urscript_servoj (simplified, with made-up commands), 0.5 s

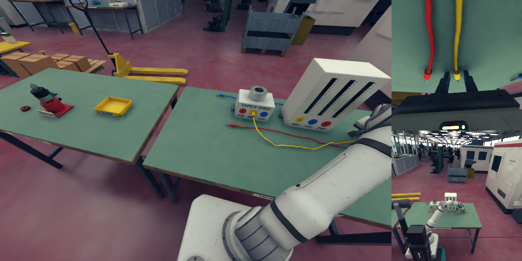R joints 42 41 78 -19 29 30, 593 -534 798, 30 -48 -82, 86 52 1, 32. Torso joints 280. Base. Camera -1 170 1308, 63 17 -76, 26 -97 0
servoj([0.7408, 0.7132, 1.3623, -0.3261, 0.5044, 0.5289])
rq_move(180)
set_torso([0.280])
set_base([0.000, 0.000, 0.0000])

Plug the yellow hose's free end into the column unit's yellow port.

rq_move(254)
